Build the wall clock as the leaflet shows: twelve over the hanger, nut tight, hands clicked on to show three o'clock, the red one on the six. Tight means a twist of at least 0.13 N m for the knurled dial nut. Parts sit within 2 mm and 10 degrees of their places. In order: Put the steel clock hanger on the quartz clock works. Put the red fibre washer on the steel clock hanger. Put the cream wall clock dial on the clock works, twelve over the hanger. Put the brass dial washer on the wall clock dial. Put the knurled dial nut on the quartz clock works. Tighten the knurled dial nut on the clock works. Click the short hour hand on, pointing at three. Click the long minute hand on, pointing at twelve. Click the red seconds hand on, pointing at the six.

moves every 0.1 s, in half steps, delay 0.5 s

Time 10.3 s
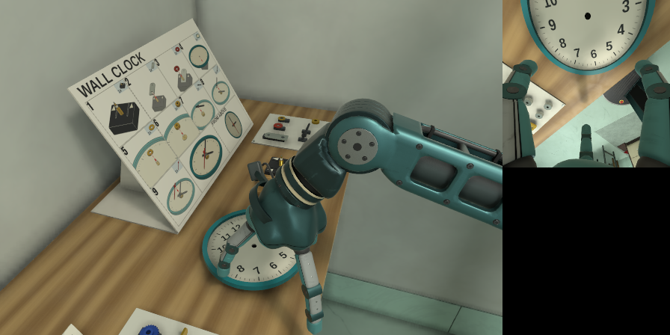C535 R509607338499600501599501490148t500416653i573542653m427542653e588556311

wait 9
R500498500
R499486498501496502500t500506500i495497500m505497500
R497468497501492502500t500512500i490494500m510494500
R495448491502484506500i490494500m510494500
R492432481504478512500t500509500i491495500m509495500
R484422464505470516500t500506500i491495500m509495500
R476420448508462519500t500505500i491495500m509495500
R471426436509456521500t500505500i491495500m509495500
R470438424509452521500t500507500i491495500m509495500
R470448419509450521500t500508500i490495500m509495500
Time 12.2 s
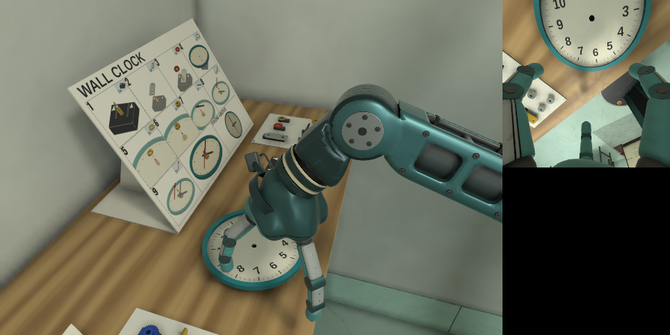C535 R509600337497600502600503496131t500426653i564537653m436537653e588555311

R472454415509448518500t500508500i490494500m510494500
R475462412509448514500t500508500i490494500m510494500
R475466409510446510500t500508500i490494495m510494496
R480472408509446505500t500508499i490494490m510494490
R483476406510446502500t500508500i490494487m510494487
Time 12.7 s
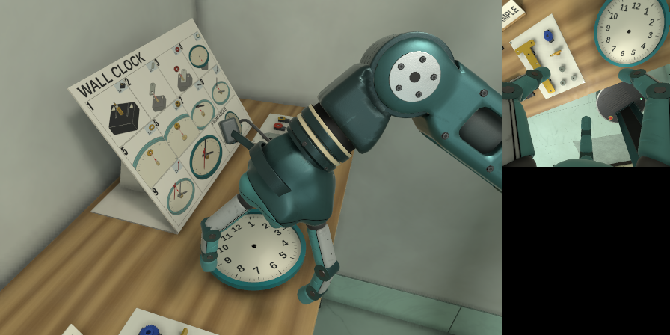C535 R502581324478597505593519531106t500435653i551530653m449530653e589556308

R486480406510446502500t500511496i490494488m510494488
R490482405511446501500t500512492i490494492m510494492
R496484403511446501500t500512488i495497496m505497496
R501486399510446502500t500512488
R505490398510446502500t500510492i498499500m502499500
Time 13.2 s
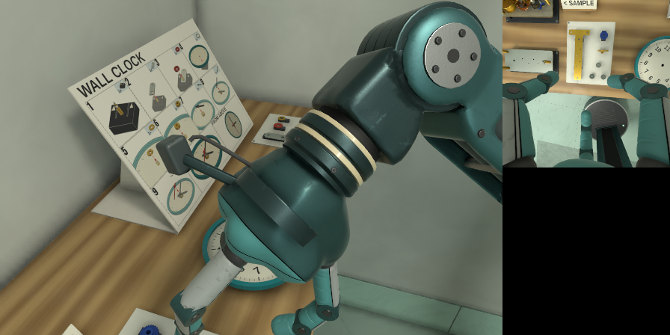C535 R496571300466594501565523572073t500448653i536521649m464521649e583554304

R508492398510448502500t500508495m502499500
R512494397508450504500t500503500i498499499m503499499
R518496398507452505500t500501501i490494494m510494494
R522500397505456503500t500497500i499500500m501500500
R526504402505462503500t500502499
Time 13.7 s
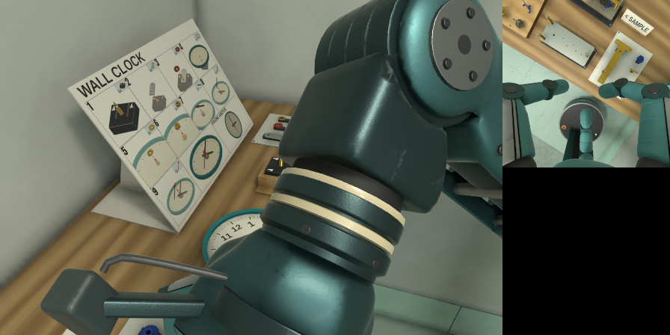C535 R493567274465594493522515596043t500466641i524514636m476514637e574550298

R525506413503468503500
R525508429501476502500
R518510452500484500500
R511512473500490500500
R506508488
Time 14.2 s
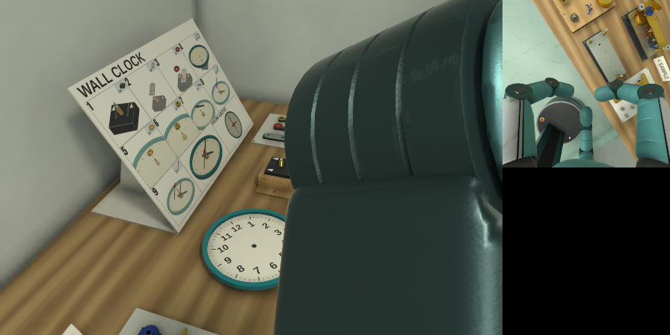C535 R498566245467593485475507597031t500471637i518511634m482511634e568544285

hold
hold
hold
B500500498
B500500493
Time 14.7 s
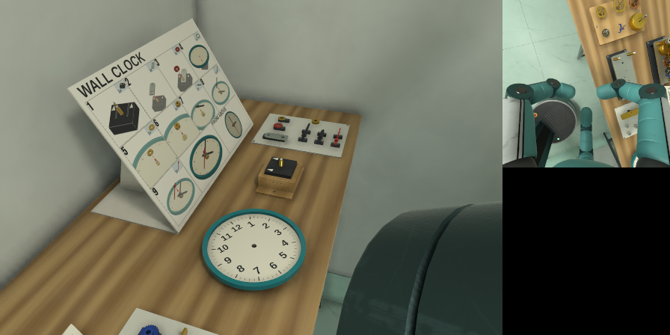C535 R503568231469593481459505591034t500474637i522513636m478513636e569543280

B500500485
B500500475
R498500504 B500500467
B500500459
B500500453
B500500446
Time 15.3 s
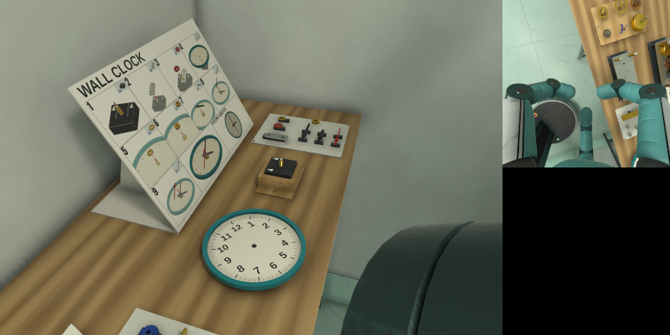C535 R502568232469593481460505591034t500474637i522513636m478513636e568544281

B500500440
B500500433
B500500428
R500500503 B500500424
B500500421
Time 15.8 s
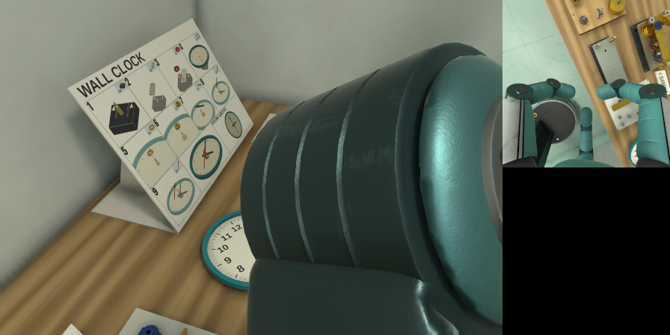C535 R494568252466593486473505596034t500474637i522513636m478513636e566544292

B500500417
B500500415
B500500413
B500500413
R499498502 B500500413
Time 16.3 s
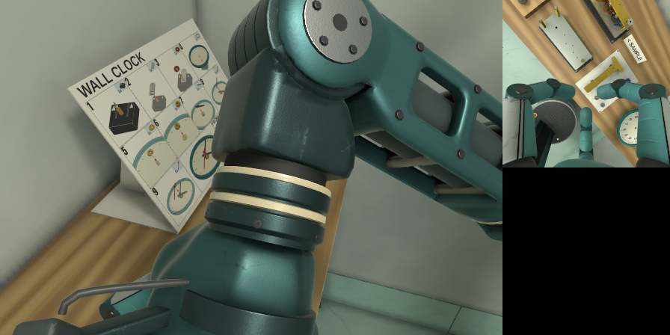C535 R486568289464593495498505600034t500474637i522513636m478513636e567544311

B500500415
R500500500 B500500417
B500500419
B500500423
B500500427
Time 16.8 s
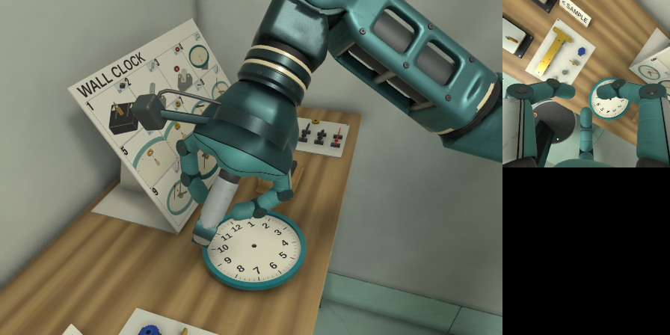C535 R491568336464593506529505596034t500474637i522513636m478513636e574543332

B500500433
B500500438
R500498498 B500500445
B500500451
B500500459
